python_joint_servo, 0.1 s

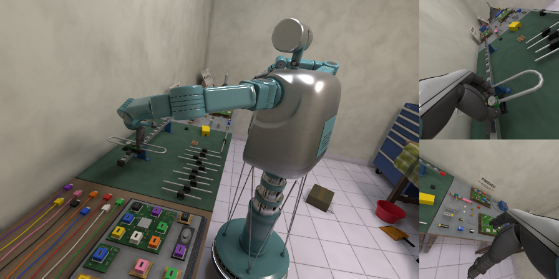R joints 36 104 -22 127 83 -58 37, 413 -401 1085, 0 0 -100, 100 0 0, 96, tips 15 -12 123, 21 106 124, 4 106 125. L joints 95 83 -110 84 126 -43 -59, 458 480 901, 0 0 -100, -77 64 0, 33, tips 15 -23 125, 24 -71 125, 6 -70 125. Torso joints 312. Base. Camera -285 946 1376, 55 -71 -44, -74 -66 14
right.servo_j([0.620, 1.821, -0.376, 2.220, 1.454, -1.005, 0.653])
right.gripper.move(0.096)
right.move_thumb(0.015, -0.012, 0.123)
right.move_index(0.021, 0.106, 0.124)
right.move_middle(0.004, 0.106, 0.125)
left.servo_j([1.652, 1.445, -1.911, 1.473, 2.193, -0.749, -1.026])
left.gripper.move(0.033)
left.move_thumb(0.015, -0.023, 0.125)
left.move_index(0.024, -0.071, 0.125)
left.move_middle(0.006, -0.070, 0.125)
torso.move(0.312)
base.move(0.000, 0.000, 0.000)

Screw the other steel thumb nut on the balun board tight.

left.servo_j([1.650, 1.444, -1.910, 1.470, 2.199, -0.751, -1.033])
left.gripper.move(0.031)
left.move_thumb(0.015, -0.025, 0.125)
left.move_index(0.024, -0.070, 0.126)
